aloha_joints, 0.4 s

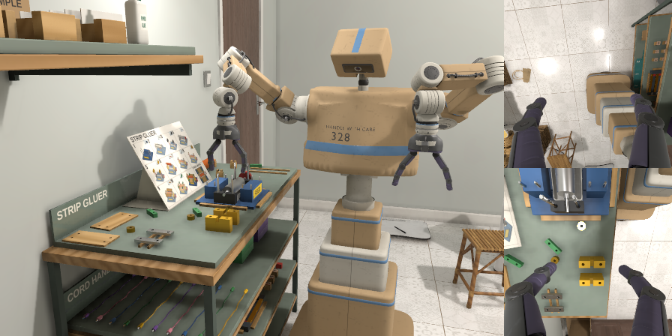R joints -33 142 31 99 -66 37 46, 394 -395 994, -1 0 -100, -1 100 0, 97, tips 0 -57 146, 0 56 147. L joints 125 26 -106 100 -84 29 -109, 393 219 994, 0 0 -100, 0 -100 0, 126, tips 0 75 146, 0 -74 147. Torso joints 443. Base. Camera 1732 182 1354, -91 -33 -24, -34 94 -1
[2.181, 0.459, -1.859, 1.750, -1.462, 0.498, -1.898, 1.00, 0.000, 0.075, 0.146, 0.000, -0.074, 0.147, -0.582, 2.478, 0.542, 1.720, -1.145, 0.647, 0.808, 0.77, 0.000, -0.057, 0.146, 0.000, 0.056, 0.147, 0.443, 0.000, 0.000, 0.000]

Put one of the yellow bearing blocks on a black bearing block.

[2.188, 0.470, -1.847, 1.781, -1.464, 0.497, -1.875, 1.00, 0.000, 0.075, 0.146, 0.000, -0.074, 0.147, -0.563, 2.463, 0.544, 1.749, -1.150, 0.638, 0.819, 0.77, 0.000, -0.057, 0.146, 0.000, 0.057, 0.147, 0.443, 0.037, -0.004, 0.047]
